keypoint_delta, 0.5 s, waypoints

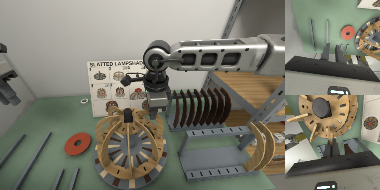R 36 308 278, 0 100 1, -9 -1 100, 4. L -406 235 271, 0 100 0, 100 0 -6, 18. Base. Head 2 38. Camera 507, 0 62 78, 100 0 0

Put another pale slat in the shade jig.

R500512500501499505502499496
